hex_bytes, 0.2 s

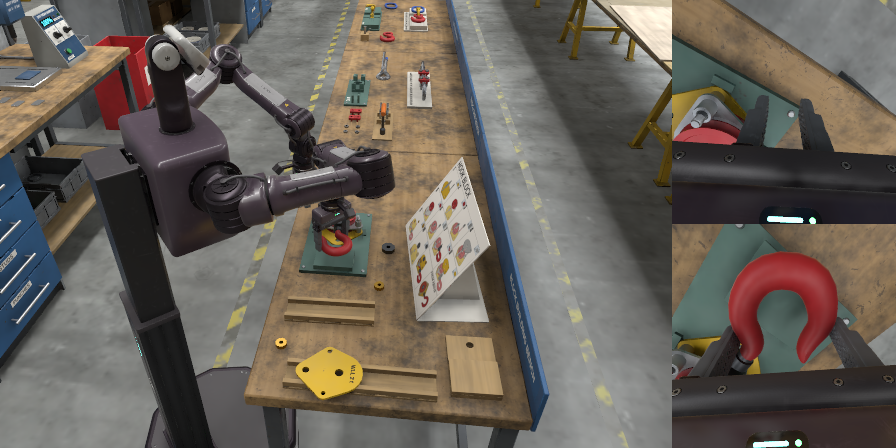R -21 970 1221, -1 100 -1, -77 -2 -63, 89. L -109 980 1440, 0 100 0, -35 0 94, 30. Base. Camera 1920, -1 60 80, 100 1 0

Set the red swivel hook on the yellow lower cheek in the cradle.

74F7D18098008008005D1803804800800800800BB0800800800
